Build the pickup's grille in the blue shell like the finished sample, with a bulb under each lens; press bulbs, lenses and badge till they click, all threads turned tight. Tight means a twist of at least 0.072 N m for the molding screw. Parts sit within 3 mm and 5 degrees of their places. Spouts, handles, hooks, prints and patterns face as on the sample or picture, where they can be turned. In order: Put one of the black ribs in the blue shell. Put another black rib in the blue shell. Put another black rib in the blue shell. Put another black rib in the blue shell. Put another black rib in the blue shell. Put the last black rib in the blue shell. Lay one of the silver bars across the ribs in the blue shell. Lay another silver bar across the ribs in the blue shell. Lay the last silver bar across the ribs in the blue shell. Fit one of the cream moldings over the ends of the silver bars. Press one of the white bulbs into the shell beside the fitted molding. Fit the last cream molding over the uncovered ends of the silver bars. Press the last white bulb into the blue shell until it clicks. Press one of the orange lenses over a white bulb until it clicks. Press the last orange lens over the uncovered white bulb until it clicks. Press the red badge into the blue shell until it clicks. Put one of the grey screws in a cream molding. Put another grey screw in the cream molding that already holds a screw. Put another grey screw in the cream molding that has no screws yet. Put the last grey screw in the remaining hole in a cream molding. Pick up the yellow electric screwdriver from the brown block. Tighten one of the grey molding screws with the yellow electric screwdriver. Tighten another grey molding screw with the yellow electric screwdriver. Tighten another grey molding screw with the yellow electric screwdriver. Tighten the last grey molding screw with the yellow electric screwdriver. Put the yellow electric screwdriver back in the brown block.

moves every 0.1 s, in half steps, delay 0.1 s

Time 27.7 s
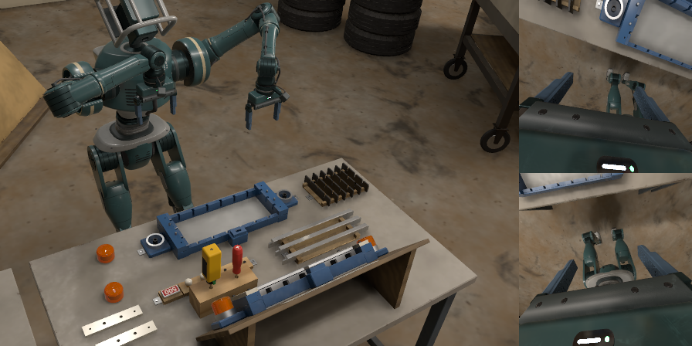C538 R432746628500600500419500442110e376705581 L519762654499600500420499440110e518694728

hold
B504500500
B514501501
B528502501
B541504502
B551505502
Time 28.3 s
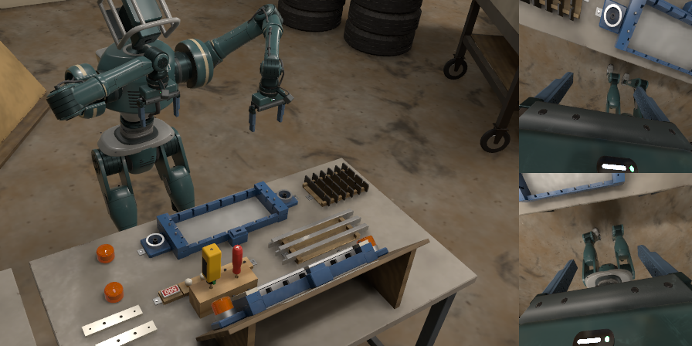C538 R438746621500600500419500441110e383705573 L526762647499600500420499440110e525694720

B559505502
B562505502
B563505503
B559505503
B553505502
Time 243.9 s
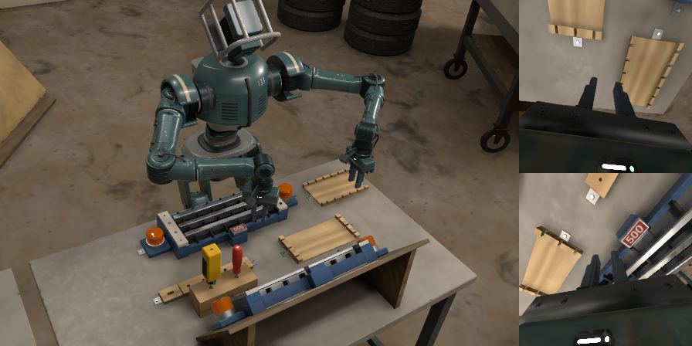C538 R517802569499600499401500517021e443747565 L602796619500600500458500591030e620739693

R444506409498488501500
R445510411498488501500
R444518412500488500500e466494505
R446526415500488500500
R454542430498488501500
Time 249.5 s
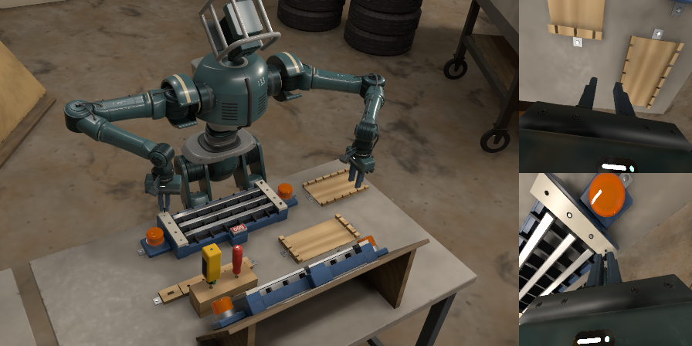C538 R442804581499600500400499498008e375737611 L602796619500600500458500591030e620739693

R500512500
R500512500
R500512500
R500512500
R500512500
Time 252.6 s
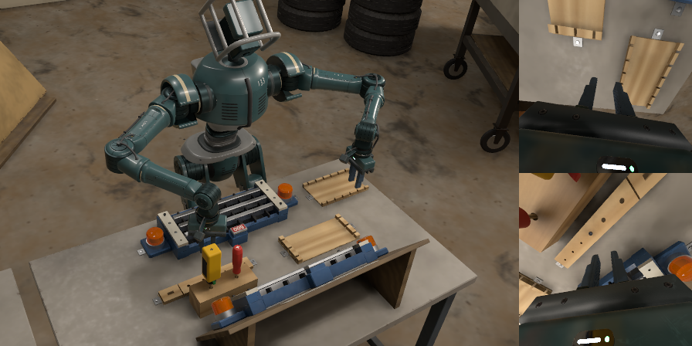C538 R481806536499600500400499498021e414744572 L602796619500600500458500591030e620739693

R531554465
R512544486
R500528497
hold
R499504498
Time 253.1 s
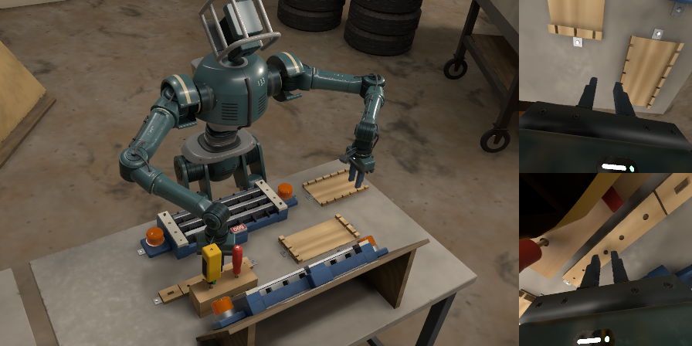C538 R486817530499600499400499498021e424749569 L602796619500600500458500591030e620739693

hold
R500500500
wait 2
R500512500
R497522500500500500497
R497526500
R500520500
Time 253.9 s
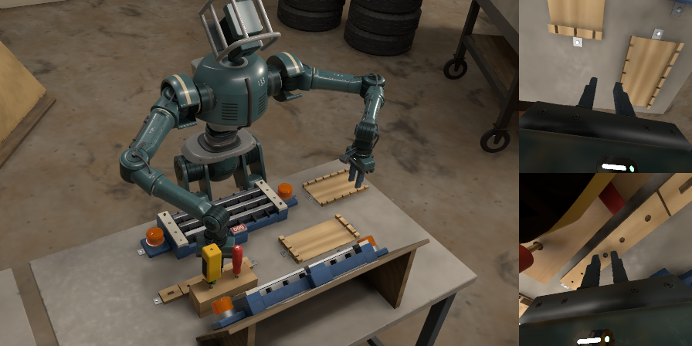C538 R486820530499600499400499498018e424750569 L602796619500600500458500591030e620739693

R500510500
hold
hold
R500500500500500500482
hold
hold
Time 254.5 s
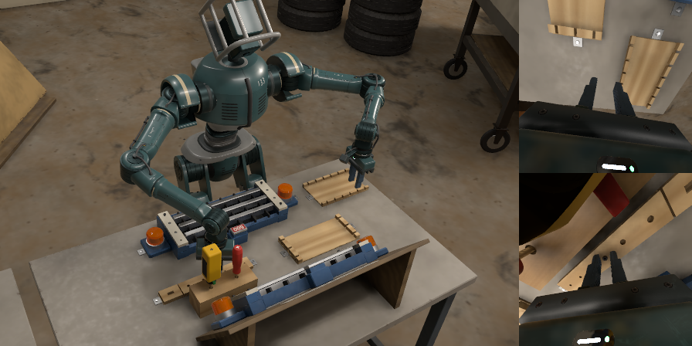C538 R486822530499600499400499498016e425751569 L602796619500600500458500591030e620739693

hold
hold
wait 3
R500488500
R500474500
R497450502
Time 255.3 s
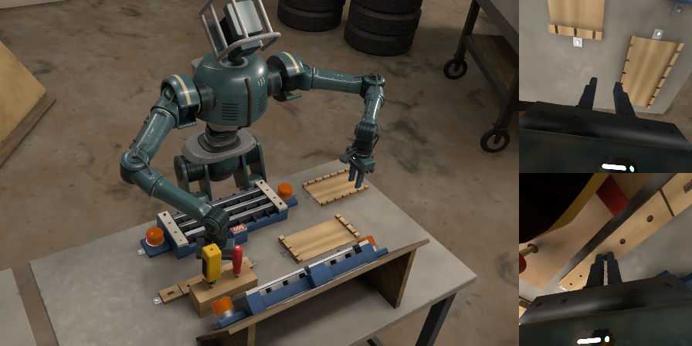C538 R486820530499600499400499498008e425751569 L602796619500600500458500591030e620739693

R491430509
R474420522
R456424534
R441440548
R431460558
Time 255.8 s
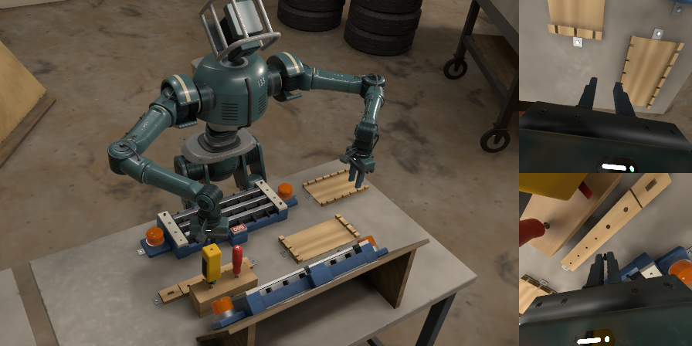C538 R480802535499600498400499498008e416744571 L602796619500600500458500591030e620739693

R424478562
R424490562503500500500
R429506559
R442518549
R465524530
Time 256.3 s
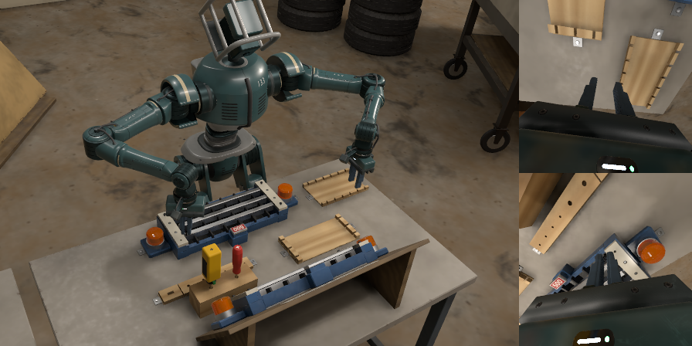C538 R460799552500600499400500498008e393741585 L602796619500600500458500591030e620739693

R487524512
R498516501
R500508500
R500504500
hold
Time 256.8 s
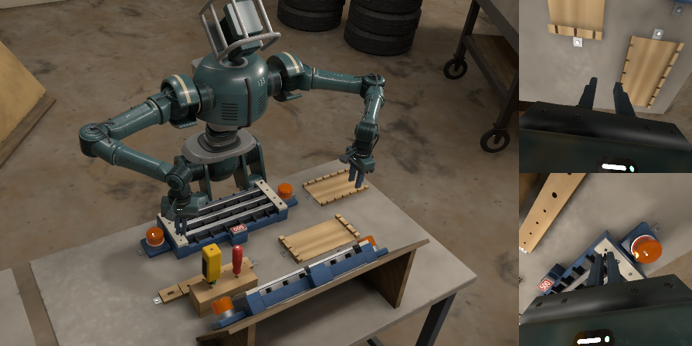C538 R458803554499600500400499498008e392742587 L602796619500600500458500591030e620739693

hold
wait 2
R499502498
R499506498
R497512500
R497512500
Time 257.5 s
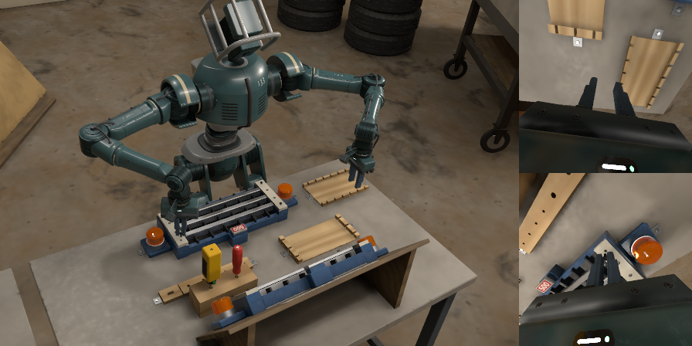C538 R458804554499600500400499498008e392742587 L602796619500600500458500591030e620739693

R499512498
R500510500
R501512502
R500512500
R500512500
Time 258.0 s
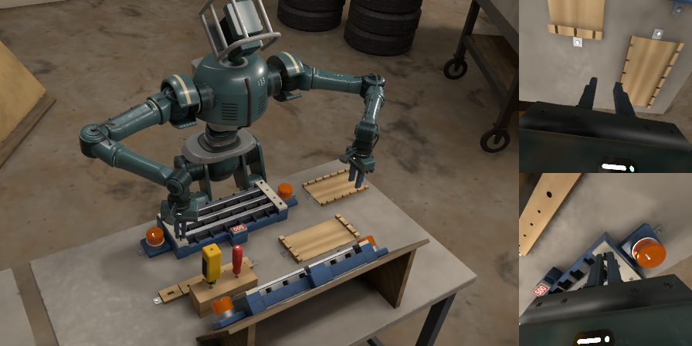C538 R458807554499600500400499498008e392742587 L602796619500600500458500591030e620739693

R500512500
R500512500
R500510500
R500506500
hold
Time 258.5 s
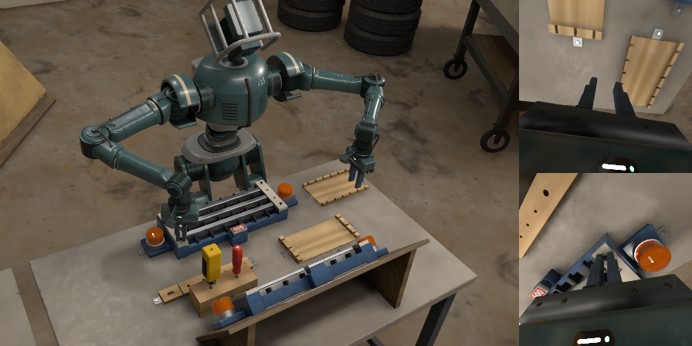C538 R458810554499600500400499498008e392743586 L602796619500600500458500591030e620739693

hold
R499502498501500502513
hold
R499502498500500500500
hold
R501494502
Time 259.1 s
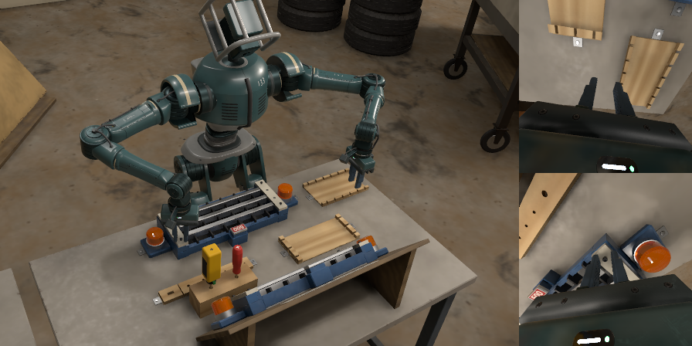C538 R458810553499600500400499498021e392743586 L602796619500600500458500591030e620739693

R501482502500502500500
R500458500500508500540e494484502
R500432497500518500540
R504412492500528500538
R508402487500534500500
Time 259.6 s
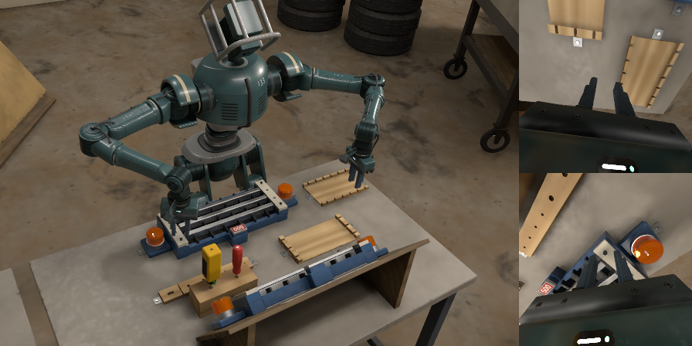C538 R458802553499600500400499504035e392741587 L602796619500600500458500591030e620739693

R514400478500536500500
R517402468500536500500
R524408458500534500500
R531416448498534501500
R539426437498534501500
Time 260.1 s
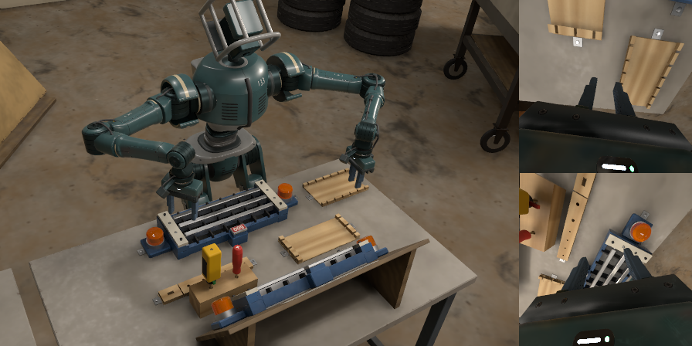C538 R462776546500600500407500536064e398736581 L602796619500600500458500591030e620739693

R542438428500536500500e574468459
R546452420500536500500
R549464415498534501500
R553476412497534500500
R553488410497536500500
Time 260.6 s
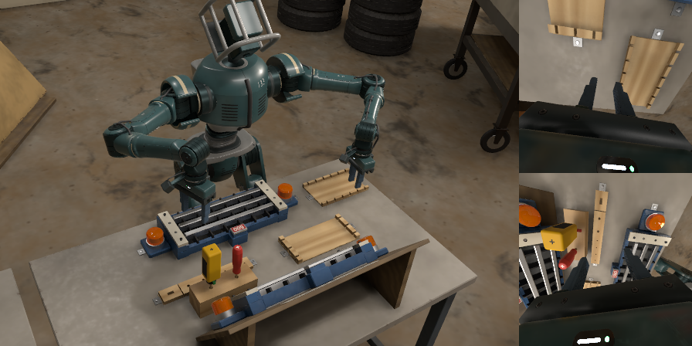C538 R473760527499600500423499564064e418729571 L602796619500600500458500591030e620740693

R548502413497534500500
R544522424497530500500
R532534445497524500500
R516536471498514501500
R502526489498506501500
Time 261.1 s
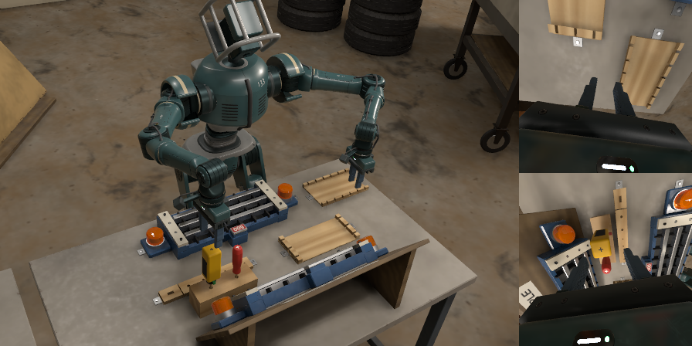C538 R484762507499600499444500583064e443726566 L602796619500600500458500591030e620740693

R498514497
hold
hold
hold
hold
R500514500
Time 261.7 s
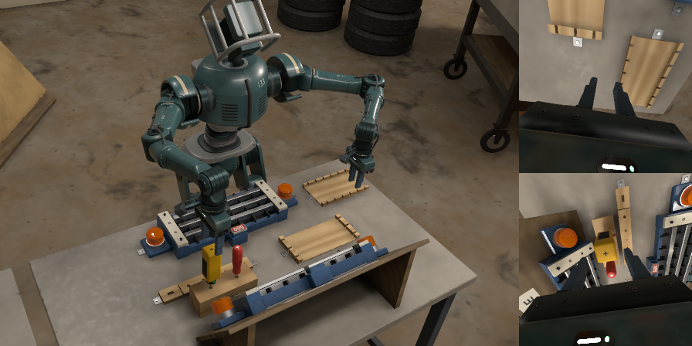C538 R484765506498600499447500585064e444728566 L602796619500600500458500591030e620740693

R500530500502502499500
R500554500
R500568500
R500572500499502498500
R500562500
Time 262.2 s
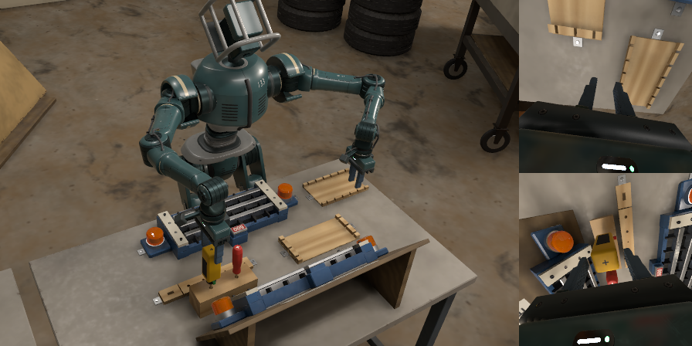C538 R484777506499600499447500585064e440735565 L602796619500600500458500591030e620740693

R500544500
R500528500
hold
R500504500
hold
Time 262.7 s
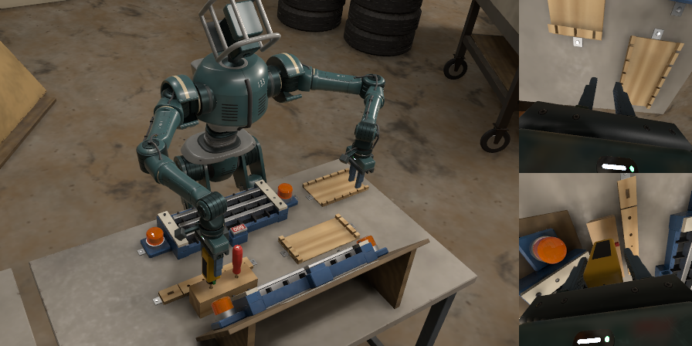C538 R484786506499600499448501585064e439738565 L602796619500600500458500591030e620740693

R500500500500500500460
R500500500500500500460
R500500500500500500460
R500498500500500500460
R500498500500500500460
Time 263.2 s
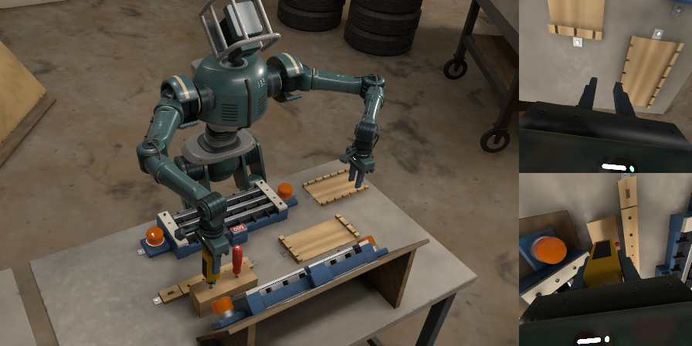C538 R484786506499600499448501585042e439738565 L602796619500600500458500591030e620740693

R500500500500500500490
R500498500500500500490
R500498500500500500490
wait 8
R500492500e500490500 L500494500e500490500
R500480500e500478500 L500482500e498478501
R501462502e500466500 L500466500e501466502
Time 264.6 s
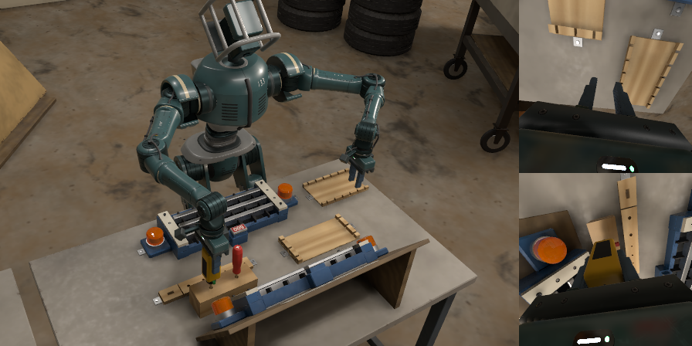C538 R484785506499600499448500585042e439737565 L602795619500600500458500591030e620739693

R501454502e502462499 L498458501e500464500
R500450500e502458499 L500454503e500460500
R500454500e502454499 L501458502e500458500
R500464500e500458500 L500468500e500458500
R500482500 L500484500
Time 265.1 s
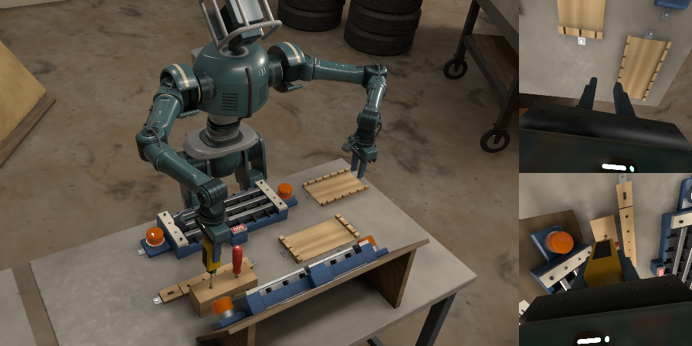C538 R485774506499600499448501585042e440727565 L602784619500600500458500591030e620729693

L500496500
hold
Re500498500 Le500500500
hold
R500494503
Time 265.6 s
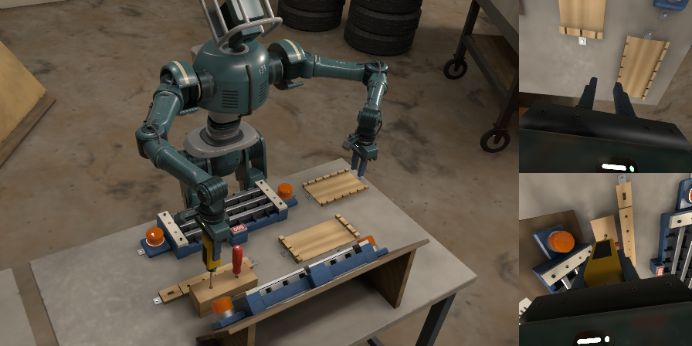C538 R485773506499600499448501585042e439724565 L602783619500600500458500591030e620726693

R500484500
R500468503
R505446516
R507430534
R517438564
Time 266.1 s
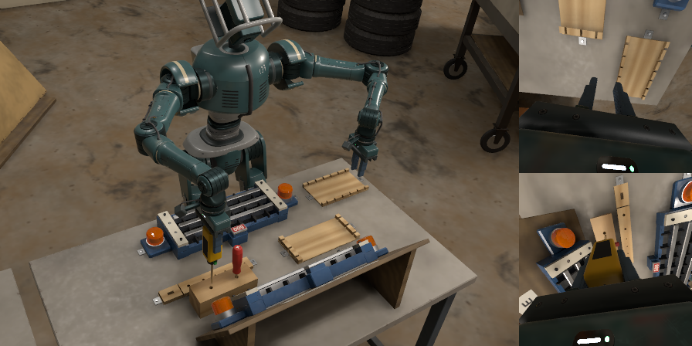C538 R486763509500600499448501585042e438720566 L602783619500600500458500591030e620726693

R524462591
R530482607
R534492609
R540498609503500500500
R544500609
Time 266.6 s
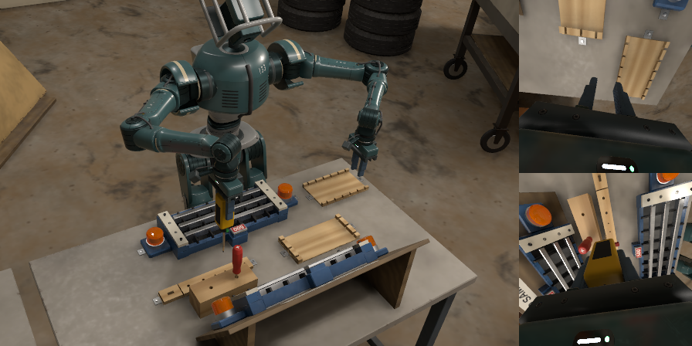C538 R493758532500600498448501585042e429720567 L602783619500600500458500591030e620726693

R547500606
R549498605
R553498605
R556500601
R560500600
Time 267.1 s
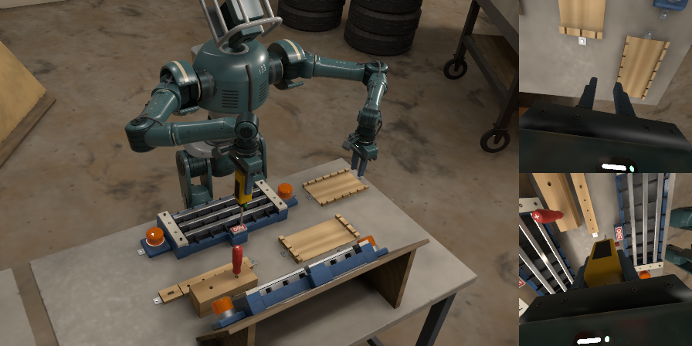C538 R508758562499600499448501585042e436720566 L602783619500600500458500591030e620726693

R562498599503500500500
R565498596
R566498595e581488503
R568500591e586482509
R569502588e591486516
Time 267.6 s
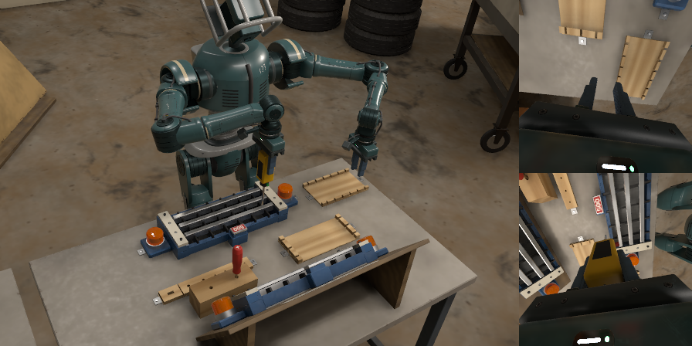C538 R525758587499600499448500585042e456717566 L602783619500600500458500591030e620725693

R569512581
R562520571
R541526547
R520526520
R504518505
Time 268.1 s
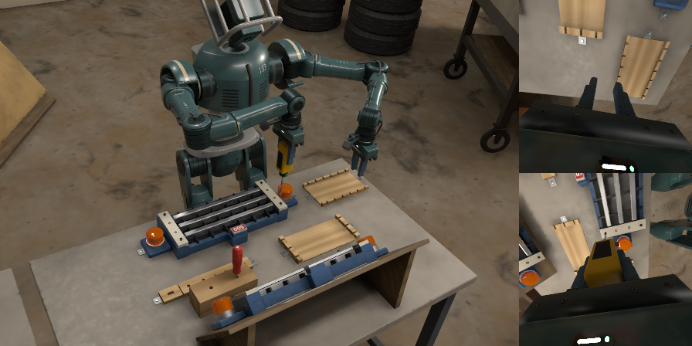C538 R538763602499600499448500585042e472718570 L602783619500600500458500591030e620726693

R500508500
hold
hold
hold
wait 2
R499510498
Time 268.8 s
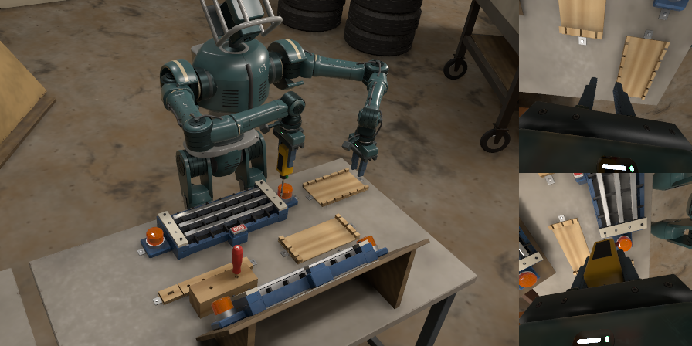C538 R539765602499600499448500585042e472719570 L602783619500600500458500591030e620726693

R500520497
R500522497
R502518499
R501514502
R501514502
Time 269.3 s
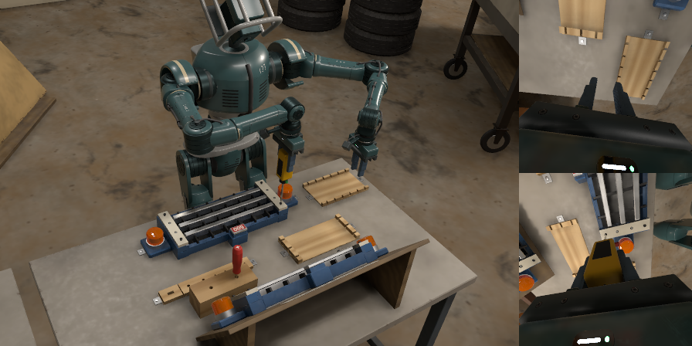C538 R539770601499600499448500585042e472722570 L602783619500600500458500591030e620726693

R500514500
R500512500
R500514500
R499516498
R499518498
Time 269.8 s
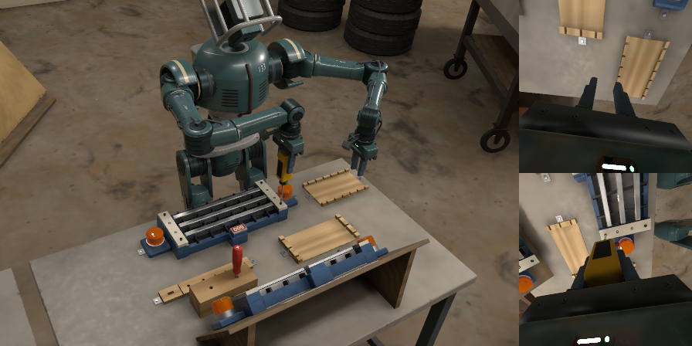C538 R539771602499600499448500585042e472723570 L602783619500600500458500591030e620725693

hold
hold
hold
hold
hold
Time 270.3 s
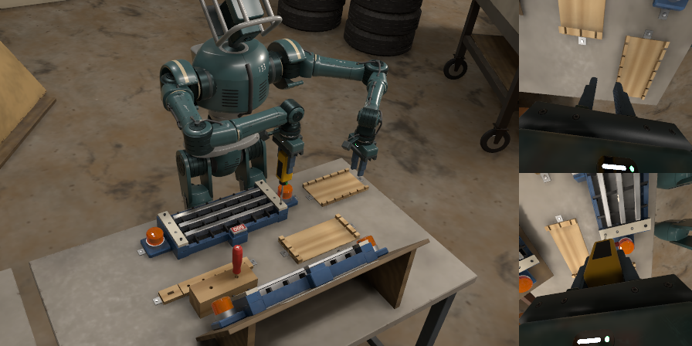C538 R539771602500600499448500585042e472723570 L602783619500600500458500591030e620726693

R500518500
hold
hold
R499518498
hold
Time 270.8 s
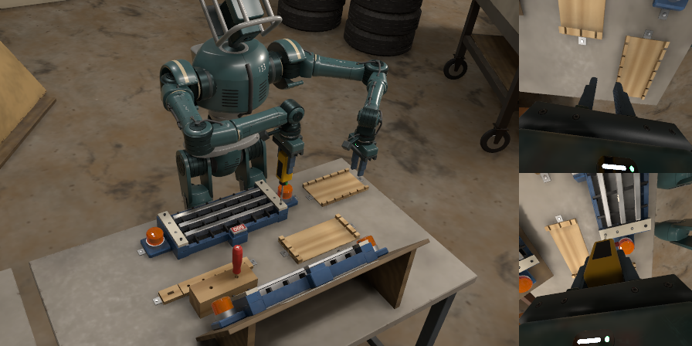C538 R539772602499600499448501585042e472723570 L602783619500600500458500591030e620726693

hold
hold
R499518498
hold
R500518500
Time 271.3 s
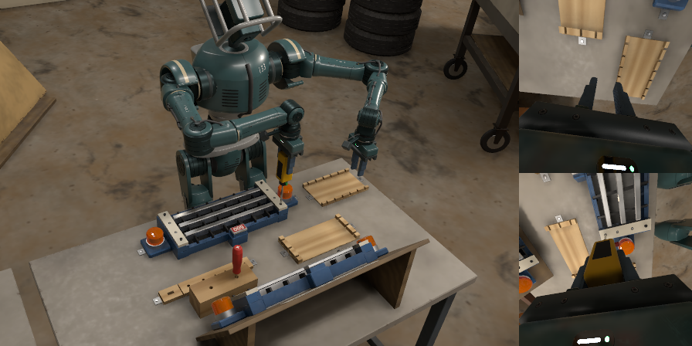C538 R539772602500600499448501585042e472723570 L602783619500600500458500591030e620726693

hold
hold
R499518498
hold
R499518498
